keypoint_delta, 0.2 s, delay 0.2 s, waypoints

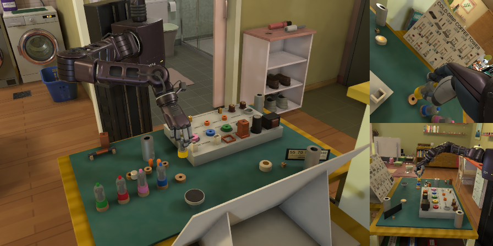R -26 495 776, 0 100 0, 53 0 -85, 19, tips 13 24 104, 20 55 105, 4 55 105, -8 34 52, -17 33 46. Base. Camera 640, -2 49 87, 100 4 0

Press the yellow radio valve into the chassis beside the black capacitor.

R560460560508500488492500512t501511497i499494498m501494498r500500497l500500497 B500500500
